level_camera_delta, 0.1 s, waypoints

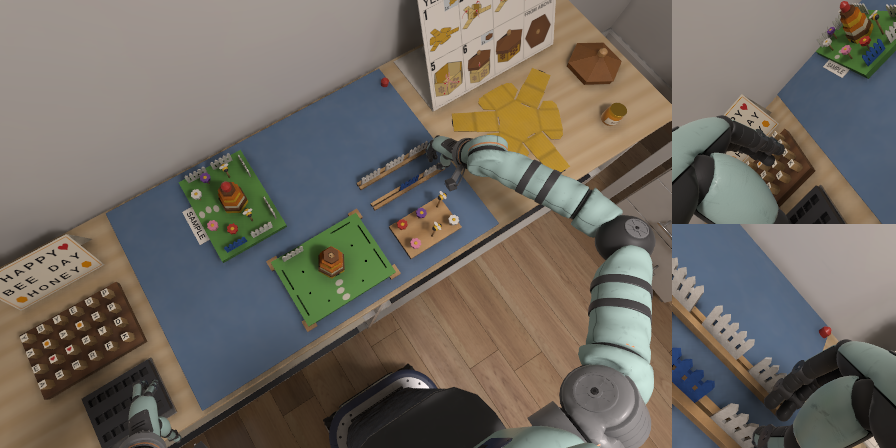R 243 1018 507, 0 100 0, -53 0 85, 13, tips 13 26 105, 19 52 106, 6 52 105. L -292 847 -46, 0 100 0, 53 0 -85, 81, tips 13 10 103, 18 -89 104, 3 -89 105. Base. Camera 1098, 0 95 32, 100 0 0

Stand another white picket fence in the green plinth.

R501527501500500500501t500500500 L499500499500500500500 B499499500
